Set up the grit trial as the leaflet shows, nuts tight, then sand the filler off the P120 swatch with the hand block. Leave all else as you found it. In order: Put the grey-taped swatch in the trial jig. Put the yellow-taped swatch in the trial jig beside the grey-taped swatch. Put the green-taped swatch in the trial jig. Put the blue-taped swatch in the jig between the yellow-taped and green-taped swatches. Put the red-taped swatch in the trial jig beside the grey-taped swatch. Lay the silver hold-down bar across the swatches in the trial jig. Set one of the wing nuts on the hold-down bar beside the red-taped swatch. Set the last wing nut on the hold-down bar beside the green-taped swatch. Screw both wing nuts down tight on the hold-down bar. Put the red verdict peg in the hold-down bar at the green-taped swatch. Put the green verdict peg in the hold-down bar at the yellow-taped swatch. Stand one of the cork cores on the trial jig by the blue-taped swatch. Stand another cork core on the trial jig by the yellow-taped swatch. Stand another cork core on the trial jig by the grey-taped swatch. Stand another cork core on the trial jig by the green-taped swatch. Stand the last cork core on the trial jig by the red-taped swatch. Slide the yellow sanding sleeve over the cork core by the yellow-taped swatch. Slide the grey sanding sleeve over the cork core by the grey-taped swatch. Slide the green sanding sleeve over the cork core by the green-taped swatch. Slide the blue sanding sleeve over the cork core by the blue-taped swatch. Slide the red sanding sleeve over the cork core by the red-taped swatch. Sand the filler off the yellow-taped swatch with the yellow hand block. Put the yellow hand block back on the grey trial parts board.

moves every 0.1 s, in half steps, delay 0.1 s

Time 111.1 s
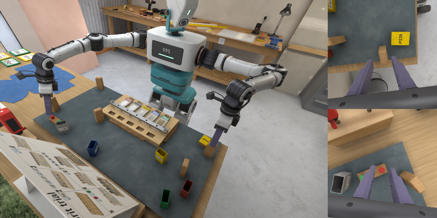C540 R362646402478597488452500588035e409580479 L567634359499600499550502586046e626574407

R500542498500500502500
R500544498
R498532500e502508498
R500522500
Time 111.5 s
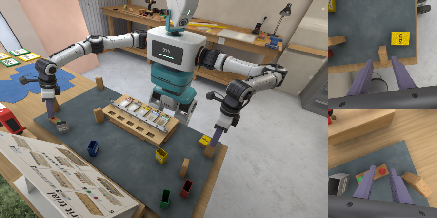C540 R362654402477596488452500588035e409583479 L567634359499600499550502586046e626574407

R500516500500500500465 L500502500
R500510500
R500504500
hold
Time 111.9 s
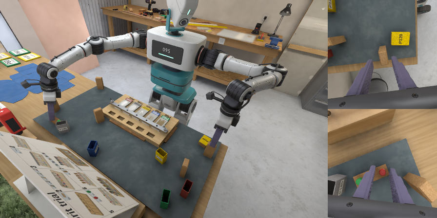C540 R362657402477597488452500588035e409584478 L567635359499600499550502586046e626574407

hold
hold
hold
hold
R500474500
